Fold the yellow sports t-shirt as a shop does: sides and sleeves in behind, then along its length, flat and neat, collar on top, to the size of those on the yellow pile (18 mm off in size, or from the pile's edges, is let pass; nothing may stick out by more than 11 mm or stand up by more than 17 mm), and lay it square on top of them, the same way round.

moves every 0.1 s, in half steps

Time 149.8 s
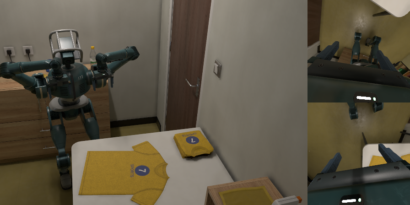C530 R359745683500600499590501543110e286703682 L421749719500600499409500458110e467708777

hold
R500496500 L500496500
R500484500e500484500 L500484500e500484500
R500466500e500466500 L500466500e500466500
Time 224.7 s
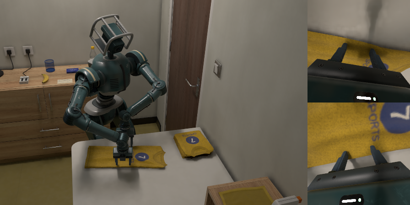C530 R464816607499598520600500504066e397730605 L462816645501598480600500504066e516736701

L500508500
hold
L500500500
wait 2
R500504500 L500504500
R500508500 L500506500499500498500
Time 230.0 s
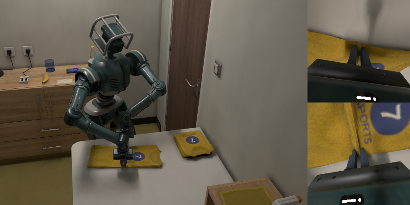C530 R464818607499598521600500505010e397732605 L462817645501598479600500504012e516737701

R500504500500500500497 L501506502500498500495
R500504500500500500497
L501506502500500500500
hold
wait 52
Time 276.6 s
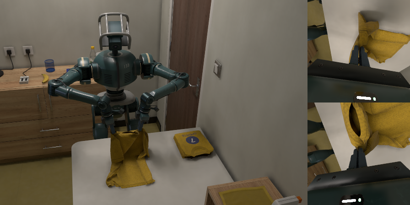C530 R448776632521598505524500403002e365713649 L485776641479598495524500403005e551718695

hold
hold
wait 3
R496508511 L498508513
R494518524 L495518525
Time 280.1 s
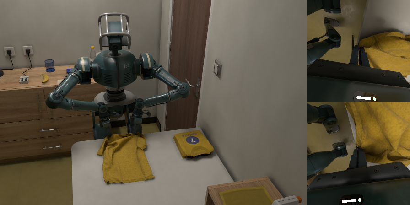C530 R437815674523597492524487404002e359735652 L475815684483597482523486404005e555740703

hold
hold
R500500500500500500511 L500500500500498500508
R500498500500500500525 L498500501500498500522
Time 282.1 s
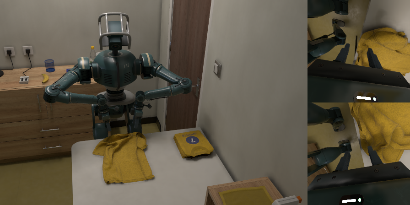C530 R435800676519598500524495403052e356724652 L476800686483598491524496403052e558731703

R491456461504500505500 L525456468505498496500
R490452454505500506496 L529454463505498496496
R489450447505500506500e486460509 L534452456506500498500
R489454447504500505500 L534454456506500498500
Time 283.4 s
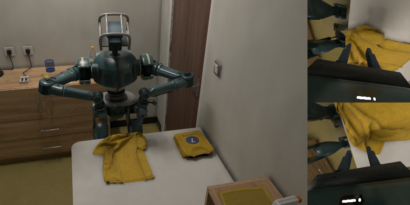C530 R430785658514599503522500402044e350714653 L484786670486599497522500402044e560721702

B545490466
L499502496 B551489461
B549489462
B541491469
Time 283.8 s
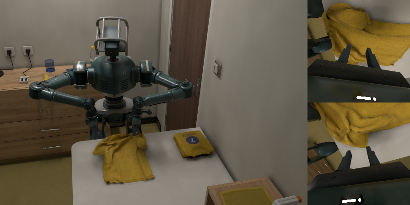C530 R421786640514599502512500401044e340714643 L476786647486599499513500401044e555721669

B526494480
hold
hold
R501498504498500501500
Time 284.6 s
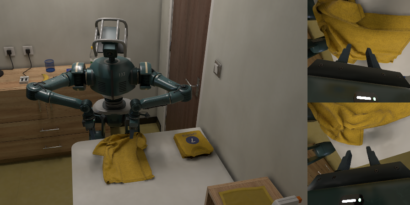C530 R418786634514599501509500400044e337714640 L472786639486599499509500400044e552721658

hold
R500506500501502502500 L492506478497514497500
R501512502500504503500 L484512459496526495500
R501514502500506503500 L479514450496532493500
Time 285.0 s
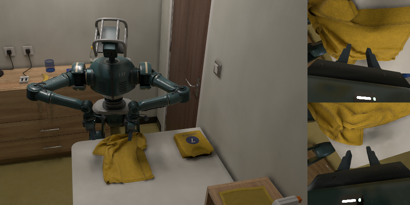C530 R418787634513599501507500400044e338714639 L470788633488599499497498400044e549721655

R501514502500506503500 L479514450496532493500
R503514503500506503500 L480514449494532492500
R504514502500506503500 L482514450494532492500
R503514500500506503500 L482512450495530494500
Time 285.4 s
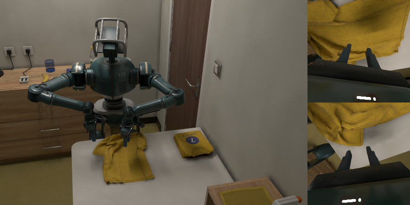C530 R418790635511599501502500400044e340716638 L466791623494600497473496404044e540722648

R501514502501506504500 L480512451495530494500
R501514502501504504500 L480512451495532494500
R501514502500506503500 L480514449495532494500
R501514502500506503500 L480514449494532492500
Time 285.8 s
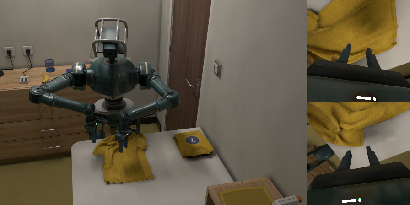C530 R419793635508600500498501400044e342717636 L462793612497600495452494413044e532723644

R503514503500506503500 L480514449494532492500
R503512500500504503500 L482512450495532494500
R503512500500506503500 L482512450495530494500
R501514502500506503500 L480514451495530494500
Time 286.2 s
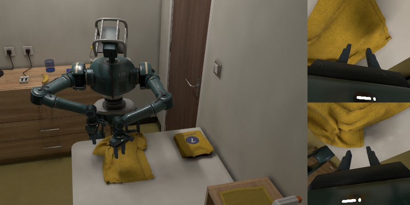C530 R419796635506600500494500400044e344718635 L457796601501600491433494426044e523724640

R501514502500506503500 L479514450495532494500
R501514502500506503500 L480512449494532492500
R501514502501506504500 L480512449494532492500
R501514502501504504500 L479512450495532494500
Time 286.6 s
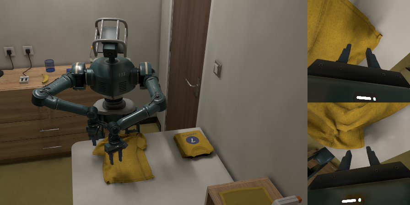C530 R419799635503600500490501401044e346720634 L453799591503599487417495444044e514726637

R503514503500504503497 L480512451495532494497
R503514503500506503497 L482512450494532492497
R501514502500506503500 L480514449494532492500
R503514500500506503500 L479514450495532494500
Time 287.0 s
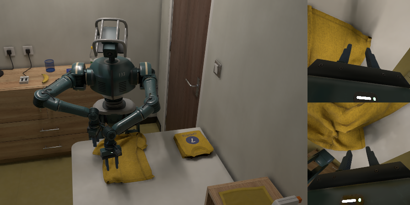C530 R420802636501600500486500401041e348722633 L449802580505598482406498465041e504728636

R503512500500506503500 L481512453495530494500
R501508502 L488506471496518495500
hold
hold
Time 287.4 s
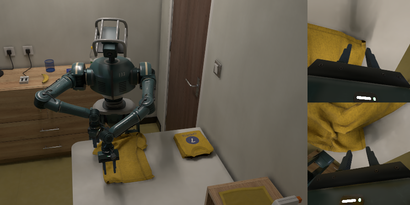C530 R420804636500600500484500401041e350723632 L447803575505598480403500476041e497730635

hold
R501510502 L494512505
R503522503500502500500 L488524510
R503526503 L485528513
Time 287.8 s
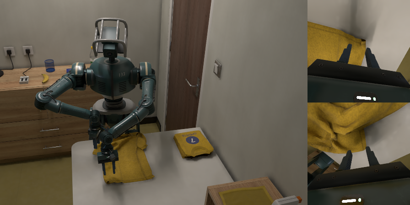C530 R420806636500600500484500401041e350724632 L445806576505598480403500476041e496731636

R501526504500504500500e510510497 L486526512
R500524503 L489522509
R501520502500502500500 L494522508
R501520502 L495520507
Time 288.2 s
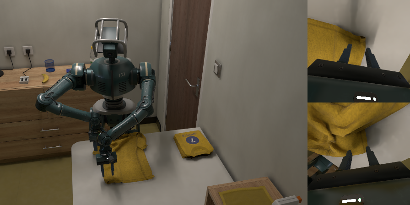C530 R421811637500600500482500402041e352727631 L443811578505598480403500476041e495734636

R501520502500502500500 L495520504
R500520500 L498518501
R500518500500502500500 L500516500
R500516500 L500514500
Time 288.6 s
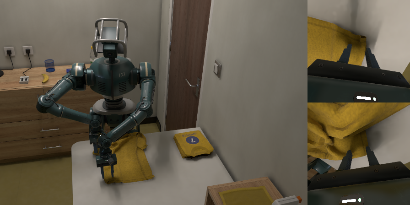C530 R421815637500600500480500402041e353729631 L443815579505598480403500476041e493737636

R500514500 L500512500
R500510500
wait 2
L500500500
hold
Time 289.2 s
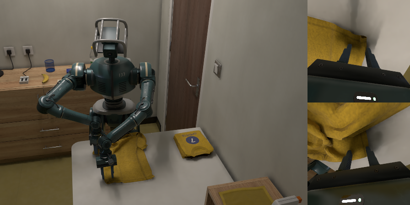C530 R421817637500600500480500402041e353731631 L443816579505598480403500476041e493737637

R500504500 L500506500
R500508500 L500510500
R500512500 L500512500
R500510500 L500510500
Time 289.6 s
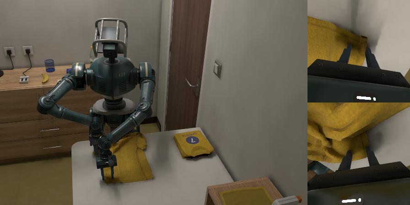C530 R421818637500600500480500402041e353731631 L443818579505598480403500476041e492738637

R500506500 L500506500
L500506500
R500506500
hold
R500506500500500500493 L500506500500502500494
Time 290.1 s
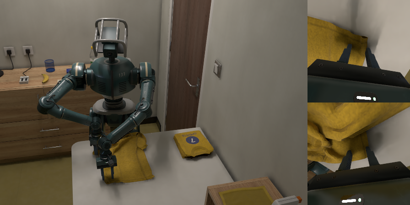C530 R421819637500600500480500402041e353732631 L443818579505598479403500476040e492739637

hold
hold
R500506500500500500504
hold
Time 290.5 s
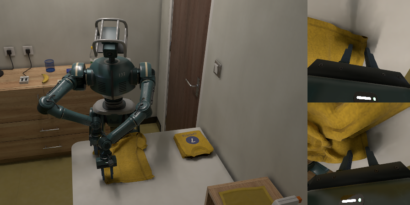C530 R421819637500600499480499402036e353732631 L442818579505598479403500477036e492739637

hold
R500506500503500500504 L500506500503498500494
hold
R498506501500500500490 L501506502500500500500
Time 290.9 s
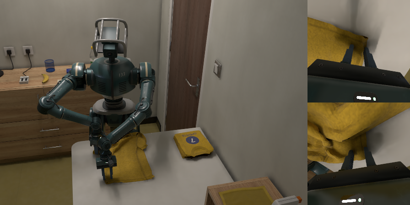C530 R421819637500600500480500402027e353732631 L442818579505598480403500476030e492739637

hold
R498506501500500500508
hold
hold
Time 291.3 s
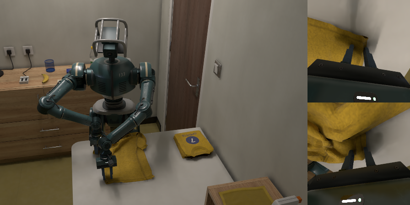C530 R421819637500600499480499402030e353732631 L442818579505598479403499476030e492739637

hold
R498506501503500500495 L500506500502500499495
hold
hold
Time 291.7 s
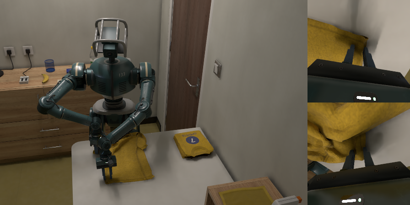C530 R421819637500600500480500402025e353732631 L442818578505598480403500476026e492739637

hold
R498506501500500500494 L503506500500500500493
hold
hold
hold
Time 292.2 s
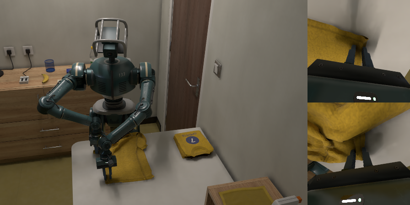C530 R421819637500600500480500402020e353732631 L442818579505598479403500476019e492739637

R498506501501500502494 L500506500500500500495
hold
hold
hold
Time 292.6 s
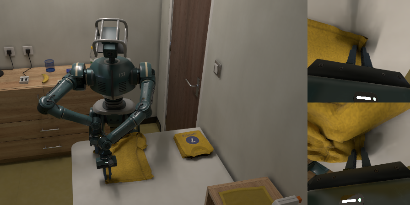C530 R421819637500600500480500402015e353732631 L443818578505598479403500476015e492739637

R498506501500500500495 L500506500501500502495
hold
hold
hold
R498506501503500500496 L501506502500498500497
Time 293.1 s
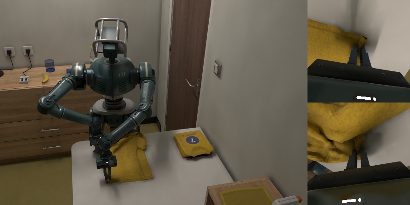C530 R421819637500600499481499402011e353732631 L442818578504598480403499477010e492739637

hold
hold
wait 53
R498504501 L500502500
R498496501e503490500 L500496500e496488501
